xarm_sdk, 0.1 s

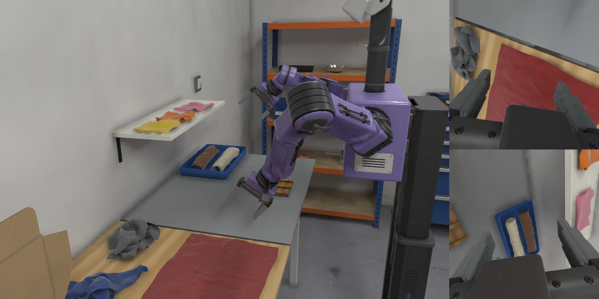R 509 -206 368, 72 0 -70, 69 -1 72, 94. L 435 215 148, 59 -12 -80, -81 -7 -58, 94. Base. Camera 148 1323 732, 28 -90 -32, -96 -29 -3
right.set_servo_cartesian([508.5, -205.9, 368.1, 134.0, -0.2, 89.7])
right.set_gripper_position(847)
left.set_servo_cartesian([434.6, 214.9, 148.4, -143.9, -8.2, -90.8])
left.set_gripper_position(850)
base.move(0.0, 0.0, 0.0)

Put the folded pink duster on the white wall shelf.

finish()
